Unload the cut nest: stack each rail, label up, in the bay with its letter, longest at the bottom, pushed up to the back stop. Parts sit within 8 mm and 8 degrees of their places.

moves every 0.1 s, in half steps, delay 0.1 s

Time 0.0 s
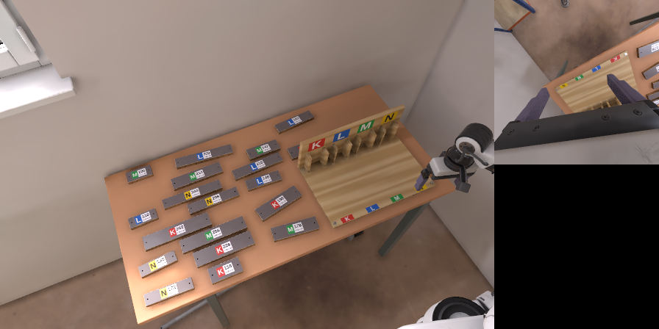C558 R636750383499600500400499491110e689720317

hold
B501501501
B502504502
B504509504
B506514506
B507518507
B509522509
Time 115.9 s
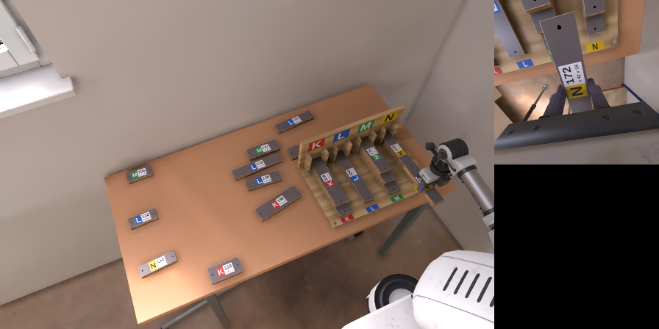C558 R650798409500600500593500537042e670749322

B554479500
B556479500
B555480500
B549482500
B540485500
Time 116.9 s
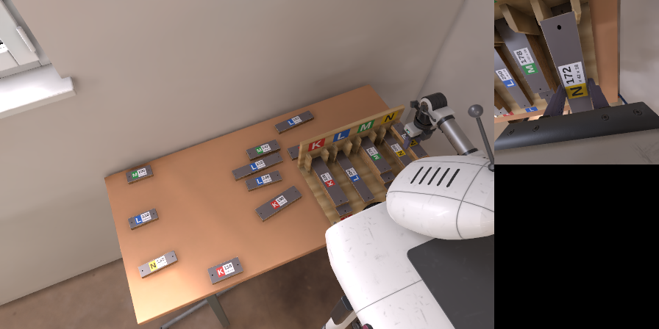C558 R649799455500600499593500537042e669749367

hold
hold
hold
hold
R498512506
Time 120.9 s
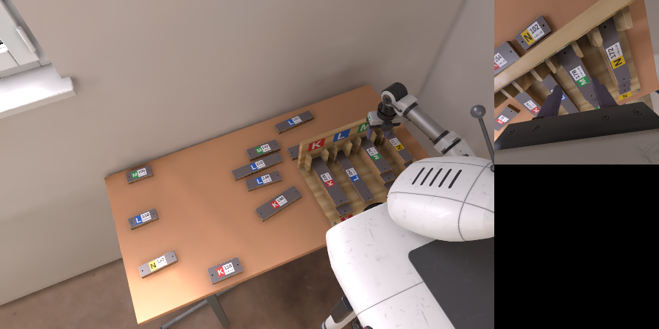C558 R614792463500600501600500505057e661745386

R402462495500530500500
R400472493500532500500
R398486493500532502500
R396494492500532502500
R394498492500532500500
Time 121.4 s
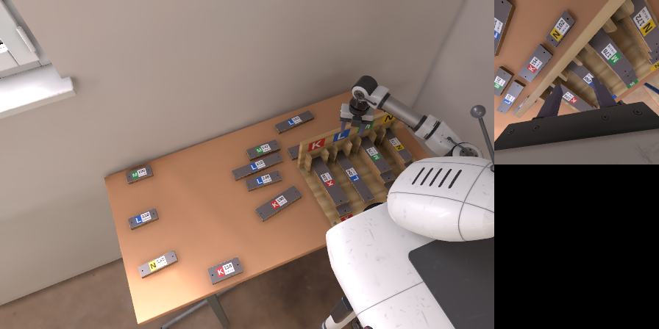C558 R587783461500600500597500476057e651737398

R394500492500534500500
R394502494500534502500e439492551
R396500494500532502500e433494551
R396500492500532500500e429490549
R394502492502534500500e427488545
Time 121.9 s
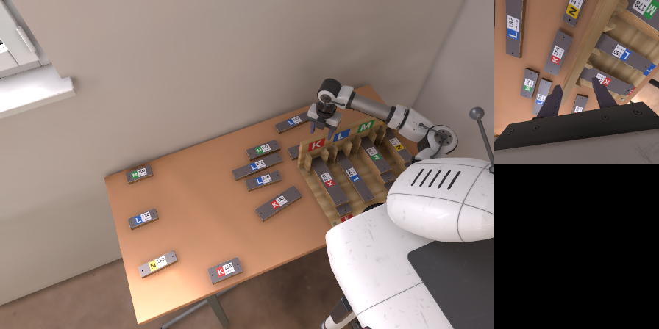C558 R558783459500600500585500448057e635734413

R396512494502532500500
R400522495500530502500
R406540495500530502500
R412556495500528502500
R418566495500526502500
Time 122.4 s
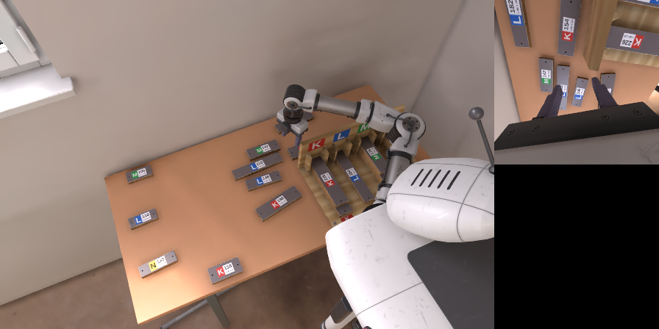C558 R531788457500600500566500425057e615733424

R424572497500524500500
R428576495500522500500
R428574495502522502500
R434568497502520502500e440544515
R444560497500516500500e450538509
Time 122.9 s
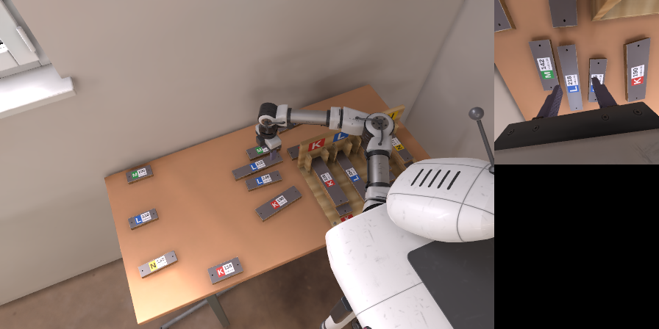C558 R509807456500600500547500412057e596741430

R464548497500510500500e464524505
R484534500e486516502
R496518502502502502500e498512502
hold
R500500500500500500500
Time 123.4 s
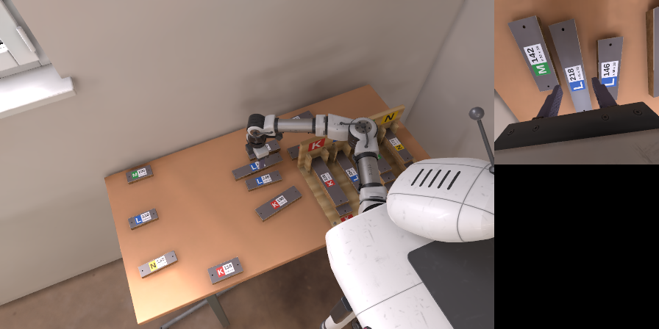C558 R501819455500600500539500408057e588748432

hold
R500502500
R498514500
R496528500
R496540500
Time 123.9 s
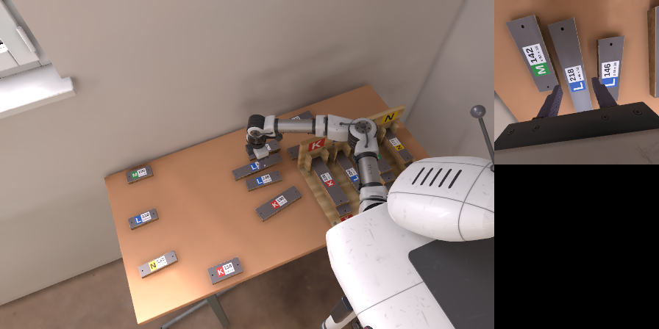C558 R501820455500600500539500408057e588749432

R496544500
R498540500
R500530502500500500460
R500518500500500500460
R500508500500500500460
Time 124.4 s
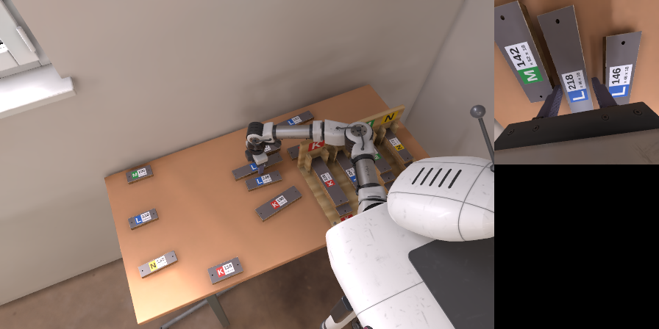C558 R500831455500600500540500408057e586754432

hold
R500500500500500500460
R500500500500500500490
R500500500500500500490
R500500500500500500490
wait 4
R500484500
R502462500
